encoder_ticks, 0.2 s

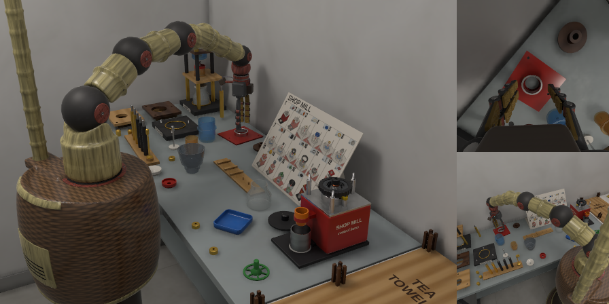R joints -11 64 14 39 0 63 76, 838 159 65, 0 0 -100, -90 -43 0, 70. Torso joints 260. Camera -686 -1222 907, 65 62 -43, 69 -73 -2
1922,2775,2206,2490,2048,2767,2908,70,260

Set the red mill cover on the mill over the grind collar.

1923,2797,2204,2478,2047,2760,2907,70,260
